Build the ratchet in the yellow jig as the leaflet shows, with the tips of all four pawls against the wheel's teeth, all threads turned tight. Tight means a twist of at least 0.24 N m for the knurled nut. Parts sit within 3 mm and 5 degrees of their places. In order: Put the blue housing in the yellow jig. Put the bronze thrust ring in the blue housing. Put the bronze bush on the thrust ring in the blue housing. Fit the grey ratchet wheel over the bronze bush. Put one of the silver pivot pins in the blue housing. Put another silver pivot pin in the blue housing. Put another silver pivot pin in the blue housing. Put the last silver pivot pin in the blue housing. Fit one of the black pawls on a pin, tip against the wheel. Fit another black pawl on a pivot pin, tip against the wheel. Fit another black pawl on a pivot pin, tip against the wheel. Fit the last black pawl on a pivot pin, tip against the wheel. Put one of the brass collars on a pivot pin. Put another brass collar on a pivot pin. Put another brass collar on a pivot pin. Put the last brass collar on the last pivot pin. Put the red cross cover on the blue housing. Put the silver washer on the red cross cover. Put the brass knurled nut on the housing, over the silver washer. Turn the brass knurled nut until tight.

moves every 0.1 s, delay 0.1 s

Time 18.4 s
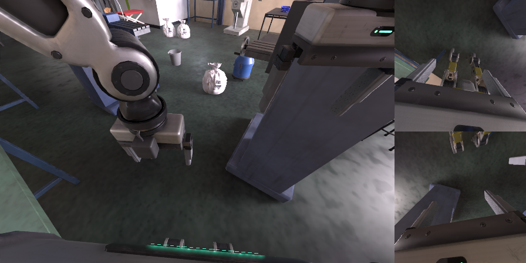C551 R547538293500600500400500505110e613495268 L483572286500600500600500495110e446460263 E504550

R499500501 B530501534
B535501539
B540502545
L499500500 B545502551
B549503556
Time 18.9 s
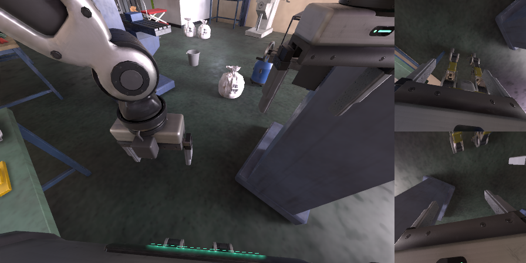C551 R546538293500600500400500505110e613495268 L483572286500600500600500495110e446460263 E504550

R499500501 B553503561
B557503565
B561504569
B564504572
B566505575
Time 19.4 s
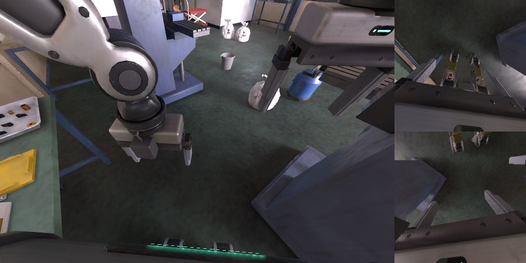C551 R546538293500600500400500505110e613495268 L482572286500600500600500495110e445460262 E504550

B568505578
B570505580
B572505582
B573506583
B573506583
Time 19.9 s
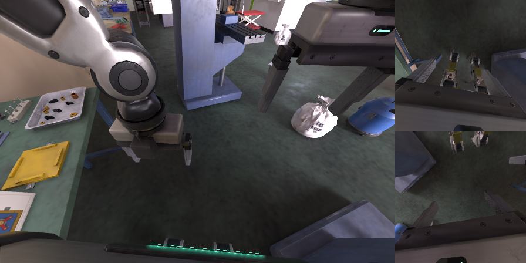C551 R546538293500600500400500505110e613495268 L482572286500600500600500495110e445460262 E504550

B573506583
R499500500 B572505582
B571505581
B570505580
B568505578
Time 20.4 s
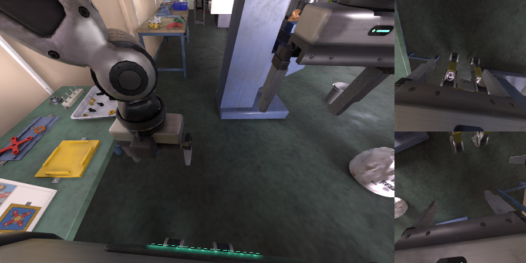C551 R546538293500600500400500505110e613495268 L482572286500600500600500495110e445460262 E504550

B566505575
B563504571
B560504568
B556503564
B552503560
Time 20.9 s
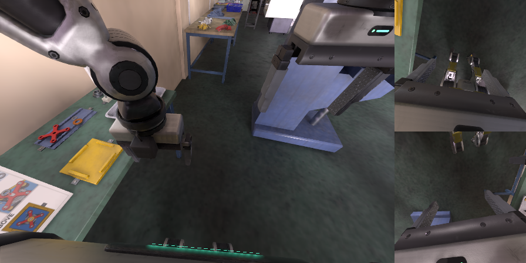C551 R546538293500600500400500505110e613495268 L482572286500600500600500495110e446460262 E504550

B548502555
B544502549
R500500499 B539502544
B534501538
B528501532
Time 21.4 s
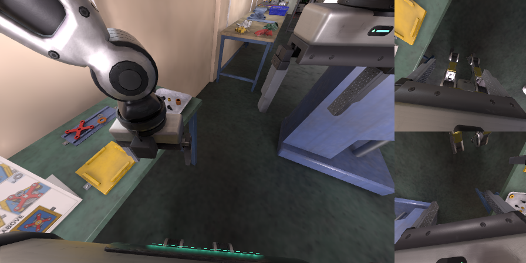C551 R546539293500600500400500505110e613495268 L482572286500600500600500495110e446460262 E504550

B523501526
R501499499 B517500520
L500500500 B511500513
R501500498 B506500507
L501500499
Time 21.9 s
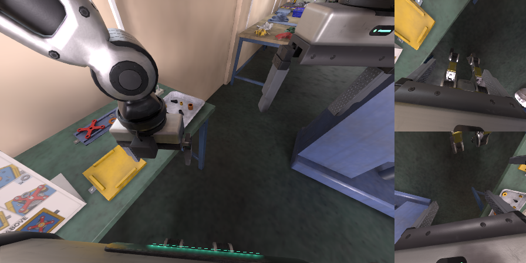C551 R547538293500600500400500505110e613495267 L482572286500600500600500495110e446460262 E504550

hold
hold
hold
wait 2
B502500505
B505500514
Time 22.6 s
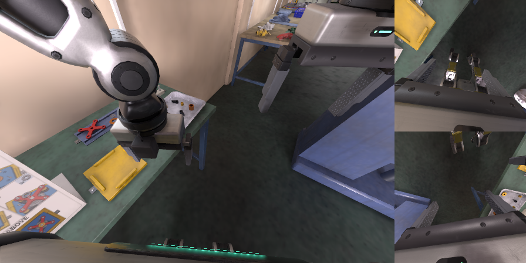C551 R547538293500600500400500505110e613495268 L483572286500600500600500495110e446460262 E504550

B509500524
B512500533
R499500501 B515501542
B518501550
L499500500 B521501557
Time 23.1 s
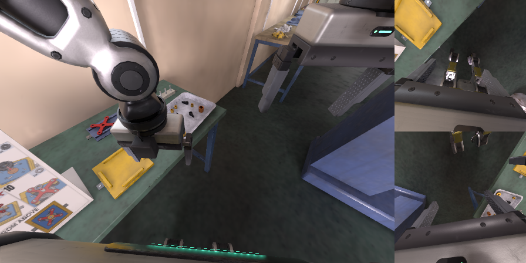C551 R546538293500600500400500505110e613495268 L483572286500600500600500495110e446460262 E504550

B523501563
B525502569
B527502573
B528502576
B529502579
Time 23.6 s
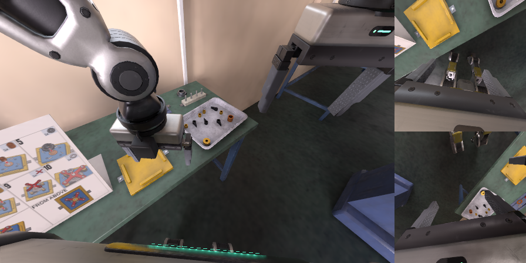C551 R546538293500600500400500505110e613495268 L483572286500600500600500495110e446460262 E504550

B529502581
R499500500 L499500500 B529502580
B529502579
B528502577
B527502574
